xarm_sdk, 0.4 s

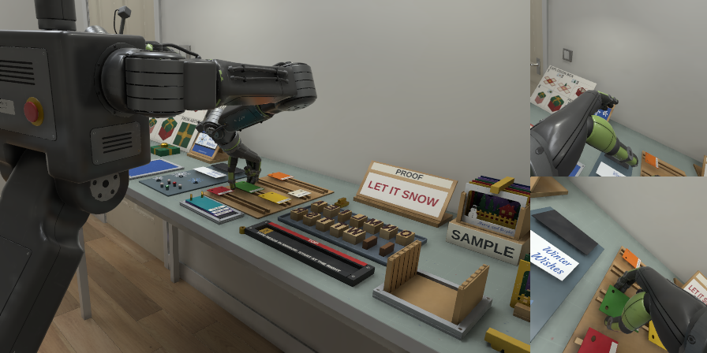R 531 -68 841, 2 0 -100, 97 -26 2, 54, tips 15 10 125, 24 79 126, 7 80 125, -10 40 66, -22 39 59. L 495 152 1175, 51 -69 -51, -86 -43 -26, 96, tips 15 12 123, 21 -106 124, 4 -106 125, -13 -107 122, -28 -104 102. Base. Camera -461 -714 1229, 83 48 -30, 51 -86 4
right.set_servo_cartesian([530.7, -68.3, 841.3, 179.1, 0.0, 75.1])
right.set_gripper_position(480)
right.move_thumb(15.1, 10.3, 124.7)
right.move_index(24.1, 79.2, 125.6)
right.move_middle(6.7, 79.7, 125.4)
right.move_ring(-9.6, 40.2, 65.7)
right.move_little(-21.6, 39.1, 59.0)
left.set_servo_cartesian([494.9, 151.6, 1174.8, -152.8, -54.9, -86.1])
left.set_gripper_position(850)
left.move_thumb(15.0, 12.0, 123.1)
left.move_index(21.1, -105.6, 124.2)
left.move_middle(4.0, -106.2, 125.3)
left.move_ring(-12.6, -106.9, 121.5)
left.move_little(-28.2, -104.4, 102.2)
base.move(0.0, 0.0, 0.0)

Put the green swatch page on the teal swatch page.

right.set_servo_cartesian([530.6, -68.4, 841.3, 179.1, 0.0, 75.1])
right.set_gripper_position(333)
right.move_thumb(16.1, 19.1, 123.6)
right.move_index(23.4, 76.2, 125.4)
right.move_middle(6.7, 74.8, 124.5)
right.move_ring(-9.6, 40.3, 61.6)
right.move_little(-20.6, 39.1, 56.0)
left.set_servo_cartesian([494.8, 151.5, 1174.8, -152.9, -54.8, -86.0])
